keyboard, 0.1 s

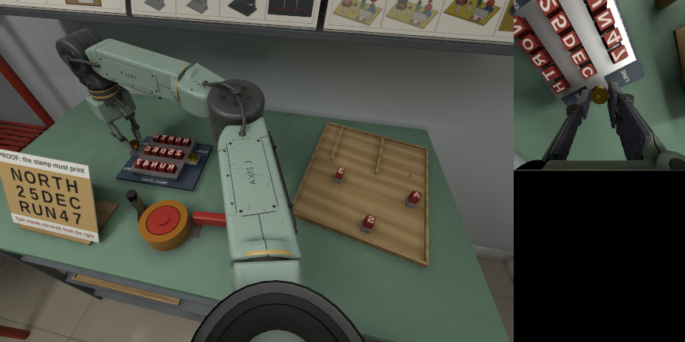R -357 457 507, 0 100 0, -63 0 -78, 26. Base. Head 12 49. Camera 1335, 0 76 65, 100 0 0

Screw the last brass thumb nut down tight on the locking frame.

> f2 x5
